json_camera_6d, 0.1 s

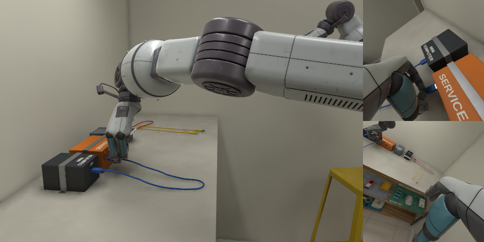R 480 -200 1193, 0 98 22, -96 -7 29, 119, tips 21 -14 152, 30 130 154, 6 130 155. L -174 115 867, 2 95 33, 3 -33 94, 0, tips 24 -47 133, 28 -65 136, 9 -56 80. Base. Camera 337, 0 -98 -22
{"right": {"position": [0.480, -0.200, 1.193], "rotation": [-0.293, 0.208, -0.933, -0.956, -0.068, 0.285], "gripper": 0.119, "thumb": [0.021, -0.014, 0.152], "index": [0.030, 0.130, 0.154], "middle": [0.006, 0.130, 0.155]}, "left": {"position": [-0.174, 0.115, 0.867], "rotation": [-0.999, 0.007, 0.037, 0.033, -0.327, 0.944], "gripper": 0.000, "thumb": [0.024, -0.047, 0.133], "index": [0.028, -0.065, 0.136], "middle": [0.009, -0.056, 0.080]}, "base": [0.000, 0.000, 0.000]}

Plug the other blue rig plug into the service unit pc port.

{"right": {"position": [0.480, -0.200, 1.193], "rotation": [-0.293, 0.207, -0.933, -0.956, -0.068, 0.286], "gripper": 0.119, "thumb": [0.021, -0.014, 0.152], "index": [0.030, 0.130, 0.154], "middle": [0.006, 0.130, 0.155]}, "left": {"position": [-0.176, 0.114, 0.867], "rotation": [-0.999, 0.021, 0.027, 0.018, -0.327, 0.945], "gripper": 0.000, "thumb": [0.025, -0.051, 0.131], "index": [0.029, -0.061, 0.133], "middle": [0.009, -0.056, 0.080]}, "base": [0.000, 0.000, 0.001]}
